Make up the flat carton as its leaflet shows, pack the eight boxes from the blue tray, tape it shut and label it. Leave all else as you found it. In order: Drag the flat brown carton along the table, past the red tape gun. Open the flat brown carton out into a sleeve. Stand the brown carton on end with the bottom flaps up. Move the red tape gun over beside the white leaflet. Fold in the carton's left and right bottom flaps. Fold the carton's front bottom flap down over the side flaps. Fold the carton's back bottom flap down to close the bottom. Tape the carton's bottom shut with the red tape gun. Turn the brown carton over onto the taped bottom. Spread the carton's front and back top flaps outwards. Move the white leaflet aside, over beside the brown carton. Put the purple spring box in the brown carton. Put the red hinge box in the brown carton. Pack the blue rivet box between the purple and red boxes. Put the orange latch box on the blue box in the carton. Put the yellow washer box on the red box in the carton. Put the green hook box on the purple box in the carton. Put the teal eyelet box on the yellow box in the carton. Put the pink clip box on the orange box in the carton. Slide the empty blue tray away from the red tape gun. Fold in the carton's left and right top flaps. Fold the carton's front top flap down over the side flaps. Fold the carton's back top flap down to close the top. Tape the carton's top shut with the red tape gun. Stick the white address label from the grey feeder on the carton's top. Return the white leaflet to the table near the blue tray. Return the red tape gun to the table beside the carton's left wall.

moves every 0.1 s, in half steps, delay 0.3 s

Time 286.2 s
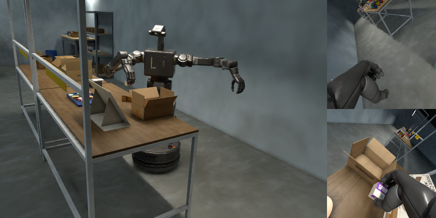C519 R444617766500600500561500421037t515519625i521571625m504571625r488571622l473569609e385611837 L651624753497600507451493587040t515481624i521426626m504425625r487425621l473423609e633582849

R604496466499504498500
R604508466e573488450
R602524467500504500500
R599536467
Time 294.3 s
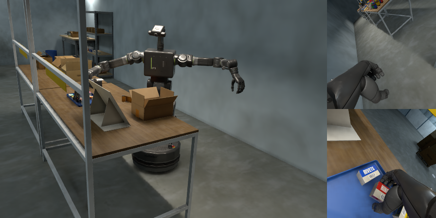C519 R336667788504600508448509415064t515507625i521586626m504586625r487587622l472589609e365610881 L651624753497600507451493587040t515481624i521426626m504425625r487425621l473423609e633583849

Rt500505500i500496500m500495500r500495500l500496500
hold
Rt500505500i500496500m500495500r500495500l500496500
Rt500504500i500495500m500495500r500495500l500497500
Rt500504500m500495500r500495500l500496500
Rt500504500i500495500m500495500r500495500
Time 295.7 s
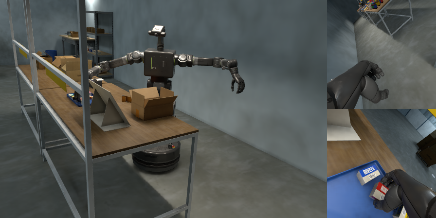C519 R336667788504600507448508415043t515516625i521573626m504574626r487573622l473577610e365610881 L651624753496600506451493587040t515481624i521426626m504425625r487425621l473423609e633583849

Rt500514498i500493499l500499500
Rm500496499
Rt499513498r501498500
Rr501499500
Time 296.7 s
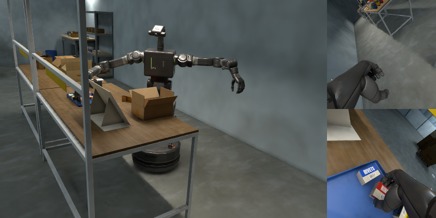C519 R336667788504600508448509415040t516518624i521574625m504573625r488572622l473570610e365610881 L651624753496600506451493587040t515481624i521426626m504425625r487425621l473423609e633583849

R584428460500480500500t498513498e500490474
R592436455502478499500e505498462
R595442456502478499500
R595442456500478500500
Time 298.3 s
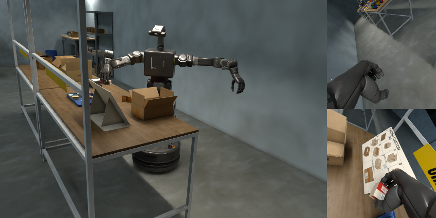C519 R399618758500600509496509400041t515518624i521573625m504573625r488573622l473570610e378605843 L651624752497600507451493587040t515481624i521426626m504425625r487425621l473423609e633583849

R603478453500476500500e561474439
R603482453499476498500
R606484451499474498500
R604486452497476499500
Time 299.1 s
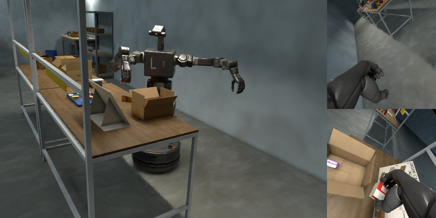C519 R441608738498600509530509405040t515518624i521573625m504573625r488573622l473571610e403596817 L651624752496600507451493587040t515481624i521426626m504425625r487425621l473423609e633583849

R593548457500478500500
R585560462498480501500
R563582473497486499500
R537600484497492499500e532532499
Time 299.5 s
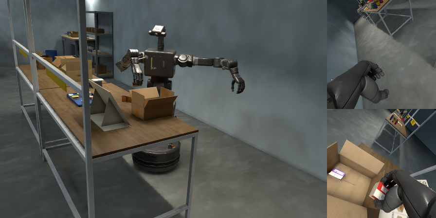C519 R462612728496600508545509411040t515518624i521573625m504573625r488573622l473571610e421592809 L651624752496600507451493587040t515481624i521426626m504425625r487425621l473423609e633583849

R510614494e506542506
R500616500e500550507
R497618502499500498500e504556510
R499614503e512552509
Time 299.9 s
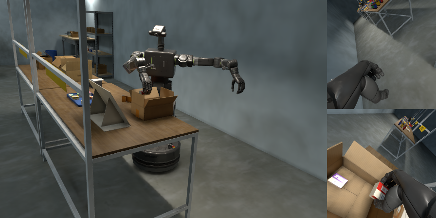C519 R476627722495600508555509417040t515518624i521573626m504573625r488573622l473571610e434595807 L651624752496600507451492587040t515481624i521426626m504425625r487425621l473423609e633583849

R499604503e514538508
R499588503e515522505
R498564504e513510502
R498540504e511504498
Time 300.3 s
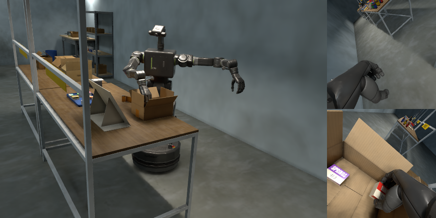C519 R476652721495600508555509417040t515518624i521573626m504573625r488573622l473571610e435605809 L651624752497600507451493587040t515481624i521426626m504425625r487425621l473423609e633583849

R499518503e509500499
Re506498499
hold
R497500502
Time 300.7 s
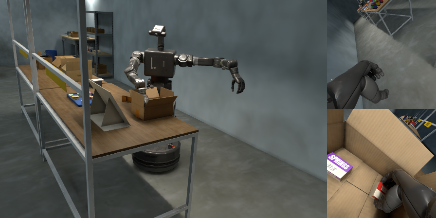C519 R477666721495600507555509417040t515518624i521573626m504573625r488573622l473571610e436609809 L651624752496600507451493587040t515481624i521426626m504425625r487425621l473423609e633582849

hold
Rt500507499i500497499m500498500
Rt499500500i500499500m500499500r500500501
R498498504t500499500i500501500m500501500r500501500l500501500
Rt500499500i500502500m500502500r500502500l500502500
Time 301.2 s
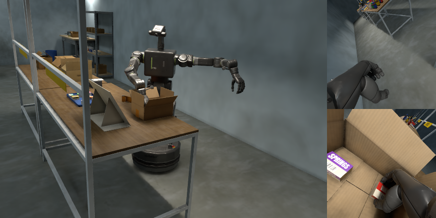C519 R477667721495600507555508417042t515517624i521574625m504573625r488572622l473570610e437608809 L651624752496600507451493587040t515481624i521426626m504425625r487425621l473423609e633583849

R497496502t500498500i500503500m500503500r500503499l500503500
R497492502t500498500i500503500m500503500r500503500l500504500
R499472503t500493500i500508500m500508500r500510500l500513500
R499442503t500489500i500513500m500513500r500515500l500518499
R499412503t500486500i500515500m500516500r500516500l500518497e479458489
R497394502r500511500
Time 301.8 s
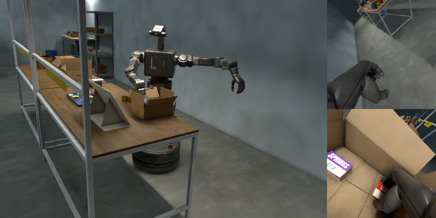C519 R476667721495600507555509417047t515515625i521577625m504576625r488575622l473573610e436608809 L651624752496600507451493587040t515481624i521426626m504425625r487425621l473423609e633583849

R498386504
R499384503
R498382504
R494384506
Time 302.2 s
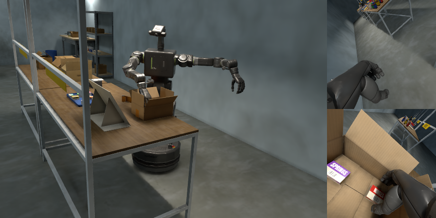C519 R476652721495600507555508417076t515501625i521592626m504592625r488593622l473593608e432602808 L651624752496600507451493587040t515481624i521426626m504425625r487425621l473423609e633583849

R479392511500508500500t500501500
R453404519500516500500e457452506
R426420529500526500500
R410436537500532500500
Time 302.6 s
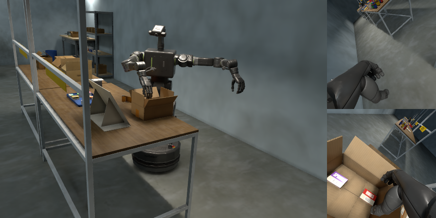C519 R476629722495600507555508417079t515499625i521593626m504594625r488594622l473593608e430591807 L651624752496600507451492587040t515481624i521426626m504425625r487425621l473423609e633583849

R403454541502534499500
R399464541502536499500
R397478542502536499500
R395492544501536502500e423500543
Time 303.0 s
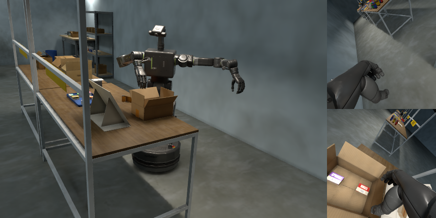C519 R464612726496600507541508409079t515500625i521593626m504594625r488594622l473593608e417584810 L651624752496600507451492587040t515481624i521426626m504425625r487425621l473423609e633583849

R392504543501538502500e425502546
R392508543500538500500
R394510545502538499500
R394510545500538500500
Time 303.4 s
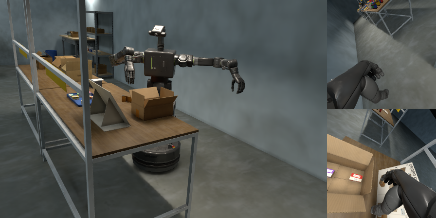C519 R443608734499600508517509402079t515500625i521593626m504594625r488594622l473593608e400584818 L651624752496600507451493587040t515481624i521426626m504425625r487425621l473423609e633583849

R394514545500538500500
R395520544500536500500
R397526542502536499500e455508553
R397530542501536502500e458506554
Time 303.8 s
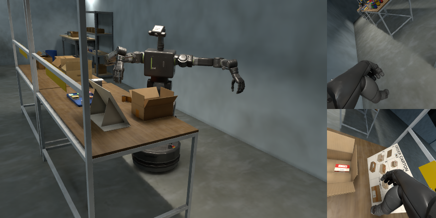C519 R422610743501600508490509401079t515500625i521593626m504594625r488594622l473593608e387586828 L651624752496600507451492587040t515481624i521426626m504425625r487425621l473423609e633583849

R399536541501536502500
R400540540500534500500
R402542539500534500500
R402544539500534500500
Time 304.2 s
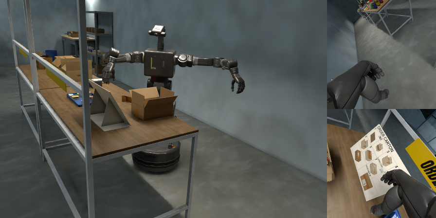C519 R401615751503600508465509407079t515500625i521593626m504594625r488594622l473593608e377588840 L651624752496600506451493587040t515481624i521426626m504425625r487425621l473423609e633583849

R405546540500534500500
R400546540500536500500
R402546539500534500500e483506541
R402548539500534500500e485504537
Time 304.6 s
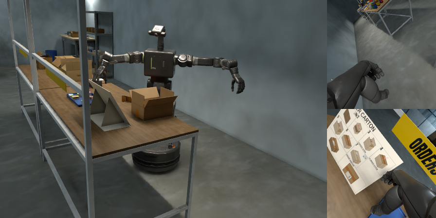C519 R382624759505600507444509418079t515500625i521593626m504594625r488594622l473593608e371591850 L651624753496600507451493587040t515481624i521426626m504425625r487425621l473423609e633583849

R405548540500534500500e488506533
R405552540500534500500e491510527
R423564531500528500500e495514522
R453586519501518502500
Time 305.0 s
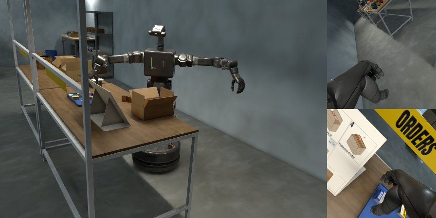C519 R362633766507600506426509434079t515500625i521593626m504594625r488594622l473593608e367593858 L651624753496600506451493587040t515481624i521426626m504425625r487425621l473423609e633583849

R480580510
R495544503
R498510501
R500498500
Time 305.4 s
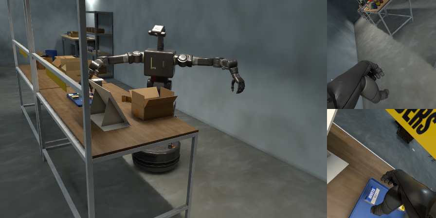C519 R347647773508600505414509449079t515500625i521593626m504594625r488594622l473593608e366596863 L651624753496600506451493587040t515481624i521426626m504425625r487425621l473423609e633583849

hold
R500502500
R498526501
R497552499
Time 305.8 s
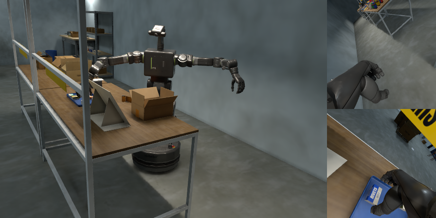C519 R347653773507600505414509450079t515500625i521593626m504594625r488594622l473593608e366598863 L651624753496600507451493587040t515481624i521426626m504425625r487425621l473423609e633583849

R497566499
R499562498
R498540501
hold
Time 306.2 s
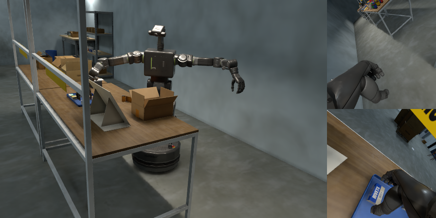C519 R346659773507600505414509450079t515500625i521593626m504594625r488594622l473593608e367600862 L651624753496600506451493587040t515481624i521426626m504425625r487425621l473423609e633583849

hold
hold
hold
Rt500502500i500498500m500497500r500499500l499497501
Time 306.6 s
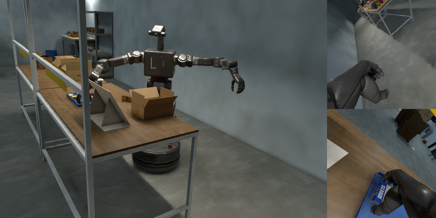C519 R346666773507600505414509450079t515500625i521593626m504594625r488594622l473593608e368603861 L651624753496600507451493587040t515481624i521426626m504425625r487425621l473423609e633583849

Rt500504500i500496500m500495500r500496500l499495501
Rt500504500i500496500m500495500l499494501
Rt499504500i500496500m500495500r500496500l500498500
Rt499504500i500496500m500495500r500496500l499501499
Rt500504500i500496500m500495500r500496500l499503498
Rt500504500i500496500m500495500r500496500l499503498
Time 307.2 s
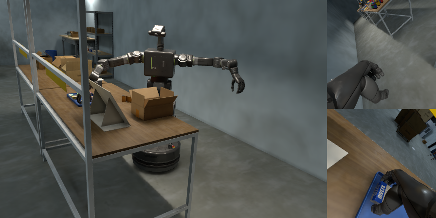C519 R346666773507600505414509450072t516503625i521590626m504590625r488591622l473585610e368603861 L651624753496600507451493587040t515481624i521426626m504425625r487425621l473423609e633583849

Rt500504500i500496500m500495500r500496500l499503498
Rt500504500i500495500m500495500r500496500l499507498
Rt500499500i500495500m501500500r500495500l499508498
Rt500499500i500495500m500501500r500495500
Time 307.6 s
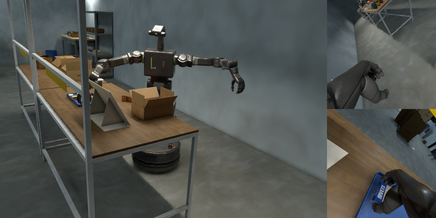C519 R346666773507600505414509450062t515508625i521585626m504584625r488587622l473583611e368603861 L651624753496600507451493587040t515481624i521426626m504425625r487425621l473423609e633583849

Rt500503500i500499500m500499500r500494500
Rt500510500i500498500m500497500
Rt501515499i500497500m500496500r500499499
Rt501515499i500495500r500498499
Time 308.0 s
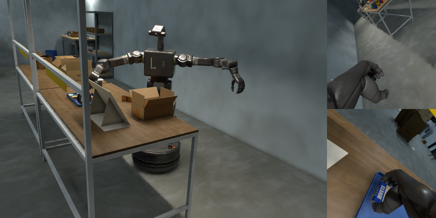C519 R346666773507600505414509450059t515507625i521581626m504582625r488581622l473589609e368603861 L651624753496600507451493587040t515481624i521426626m504425625r487425621l473423609e633583849

Ri500494499m500496499
Rt499514499i500493499m500495499r500498500
hold
hold
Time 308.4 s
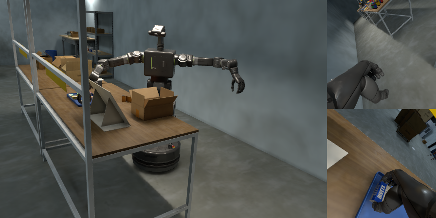C519 R346666773507600505414509450056t516510625i521581626m504581625r488580622l472590609e368603861 L651624753496600507451493587040t515481624i521426626m504425625r487425621l473423609e633583849

R501460502
R507424500499498498500
R532408492497490499500
R562424486500480500500e496476498
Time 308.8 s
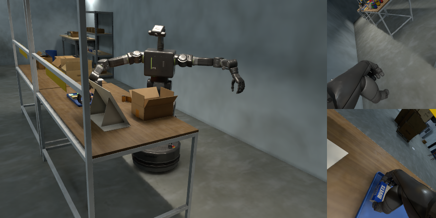C519 R346666773507600505414509450055t515510625i521581625m504581625r488580622l472590609e368603861 L651624753496600507451493587040t515481624i521426626m504425625r487425621l473423609e633583849

R586434475500472500500e501478486
R595442472500470500500e504482479
R600448471502468499500
R601448473502466499500
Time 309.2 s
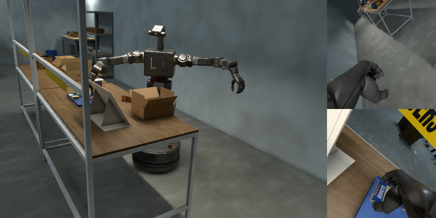C519 R354650771507600505419508442055t515510625i521581625m504581625r488580622l472590609e366599862 L651624753497600506451493587040t515481624i521426626m504425625r487425621l473423609e633583849

R599446474500466500500
R599448474500468500500
R598448472500468500500
R598448472499468498500e521484454
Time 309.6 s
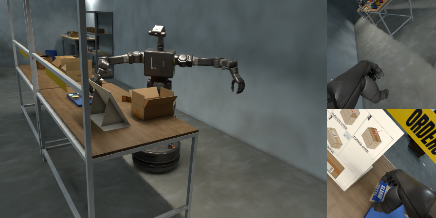C519 R374640765505600507434509426055t515510625i521581625m504581625r488580622l472590609e368596858 L651624753496600507451493587040t515481624i521426626m504425625r487425621l473423609e633583849

R601448473499468498500e524482452
R599448474500468500500e528482450
R599452474502466499500e533484447
R601454473502466499500e538486444
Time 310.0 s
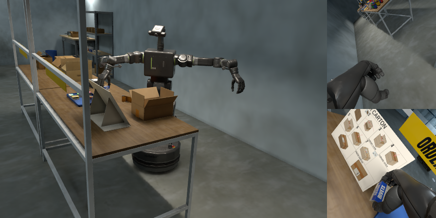C519 R395629759504600508452508413055t515510625i521581625m504581625r488580622l472590609e371594849 L651624753496600507451493587040t515481624i521426626m504425625r487425621l473423609e633583849

R603460472499466498500e541486444
R604466474499466498500e545486444
R604472474499466498500e547486447
R607476472500466500500
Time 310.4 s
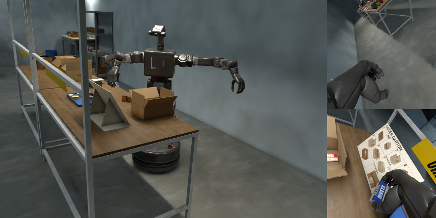C519 R415620753502600509474509404055t515510625i521581625m504581625r488580622l472590609e378591839 L651624753496600507451493587040t515481624i521426626m504425625r487425621l473423609e633583849

R609480470500464500500
R609486470500464500500
R610498472499464498500
R608510473499464498500
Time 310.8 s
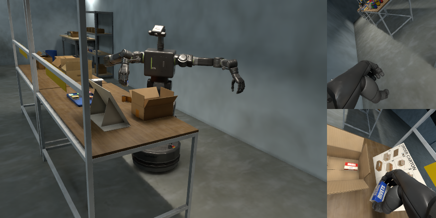C519 R437615747500600509497509400055t515510625i521581625m504581625r488580622l472590609e387588828 L651624752496600507451493587040t515481624i521426626m504425625r487425621l473423609e633583849

R602526475499466498500e567508461
R599538474497468499500e568512465
R597546475497468499500e572516468
R597550475500468500500
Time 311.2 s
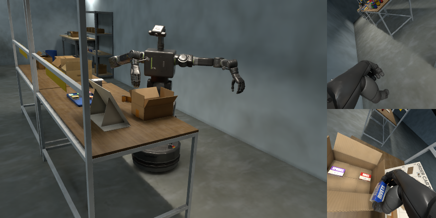C519 R459616741498600509523510403055t515510625i521581625m504581625r488580622l472590609e401588817 L651624752496600507451493587040t515481624i521426626m504425625r487425621l473423609e633583849

R591554477500470500500
R583562479499472498500
R560580487497480499500
R535596492497488499500
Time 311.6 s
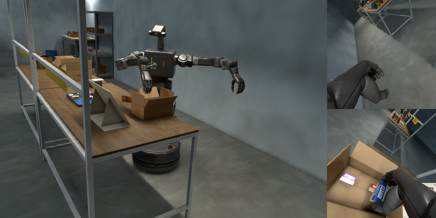C519 R479626735496600509544510411055t515510625i521581625m504581625r488580622l472590609e416591811 L651624752497600507451493587040t515481624i521426626m504425625r487425621l473423609e633583849

R513610499t498513498
R501610502
R498598504e510544508
R497582502500500500500
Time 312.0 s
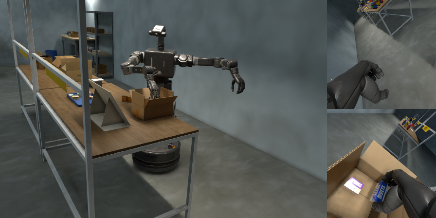C519 R490643732495600507555509417055t515510625i521581625m504581625r488580622l472590609e428599808 L651624752496600507451492587040t515481624i521426626m504425625r487425621l473423609e633583849

R498560501t500514499
R499540503
R499518503
hold
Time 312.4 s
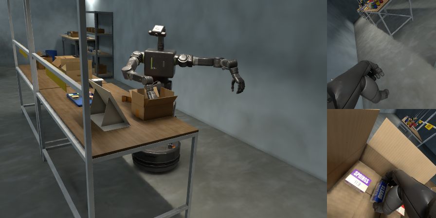C519 R490663732495600508555509417055t514510624i521580625m504581625r488581622l472590609e430608810 L651624752496600507451493587040t515481624i521426626m504425625r487425621l473423609e633583849

hold
hold
Rt501510500i500495500m500497500
R498498501t500504500i500498500m500499500r500499500
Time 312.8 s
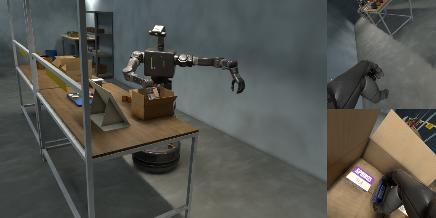C519 R490667732495600507555509417055t514510624i521580625m504581625r488580622l472590609e431611811 L651624753496600507451493587040t515481624i521426626m504425625r487425621l473423609e633583849

R498496501t500499500i500501500m500501500r500501500
Ri500502500m500502500r500502500l500501499
R498494504t500499500i500502500m500502500r500503500l500502499
R498486504t500498500i500503500m500503500r500503500l500504499
R499456503t500495500i500506500m500506500r500507500l499507497
R498424501t500493500i500509500m500509500r500510500l499508497
R498398501t501495500
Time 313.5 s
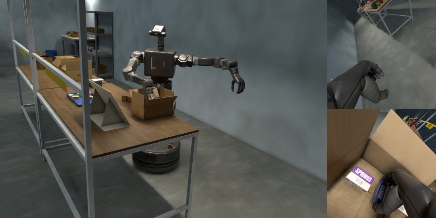C519 R490666732495600508555509417060t514508624i521583625m504583625r488583622l473589609e431611811 L651624752496600507451492587040t515481624i521426626m504425625r487425621l473423609e633583849

R493388504l500501500e486442490
R481388512500504500500l500498501
R463396523500508500500l500497501
R439412535500512500500l500497501
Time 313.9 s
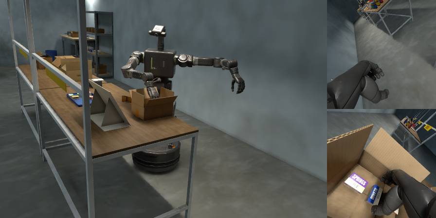C519 R490651732495600507555509417075t515501624i521591625m504591625r487592622l472598606e429605809 L651624752496600507451493587040t515481624i521426626m504425625r487425621l473423609e633583849

R420430545499514498500
R408442550499518498500
R408448552500518500500l500499501e413478537
R406450553498518501500
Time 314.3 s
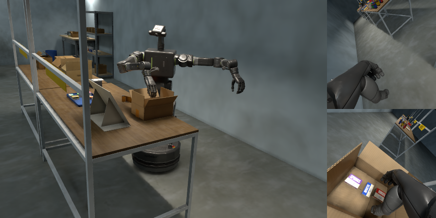C519 R482632737495600507550508414076t515501624i521592625m504592625r487593622l472594607e420596810 L651624752496600507451492587040t515481624i521426626m504425625r487425621l473423609e633583849

R404458554498518501500l500500501
R401472556500520500500l500501500
R398486556500520500500
R396502557500520500500
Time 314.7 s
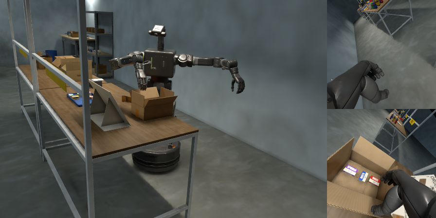C519 R464622747497600506539506408076t515501624i521592625m504592625r487593622l472593608e402592817 L651624752496600507451493587040t515481624i521426626m504425625r487425621l473423609e633583849

R396510557500520500500
R397514559500520500500e432502580
R399516558500520500500
R400516555499520498500
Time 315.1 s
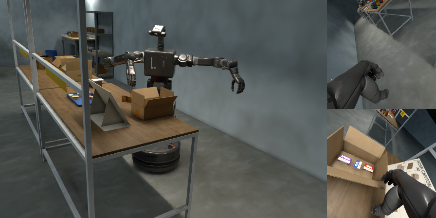C519 R444620758497600505526506403076t515501624i521592625m504592625r487593622l472594607e386593830 L651624753496600507451492587040t515481624i521426626m504425625r487425621l473423609e633583849

R398518551497518499500
R395522544498518501500
R391524537500520500500
R393522536500520500500
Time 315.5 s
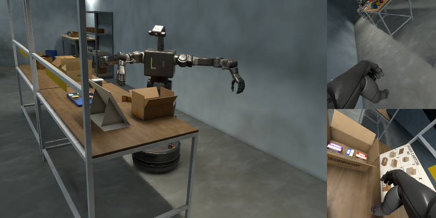C519 R423623769499600504512504401076t515501624i521592625m504592625r487593622l472594607e372594847 L651624753496600507451493587040t515481624i521426626m504425625r487425621l473423609e633583849

R392522538498518501500
R394524545498518501500
R397524550497518499500
R401524556497520499500
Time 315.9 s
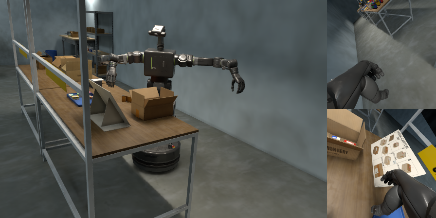C519 R402628777499600504498504400076t515501624i521592625m504592625r487593622l472594607e365594865 L651624753496600506451493587040t515481624i521426626m504425625r487425621l473423609e633583849

R401524561497520499500
R406524565500520500500
R411524569500518500500
R415526569500518500500
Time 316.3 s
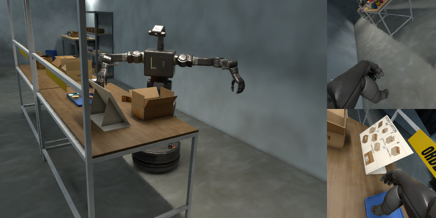C519 R382633787499600502485502401076t515501624i521592625m504592625r487593622l472594607e362591883 L651624753496600506451493587040t515481624i521426626m504425625r487425621l473423609e633583849

R415526569498520501500
R412528564497520499500
R412534555497518499500e511482545
R433562537500514500500
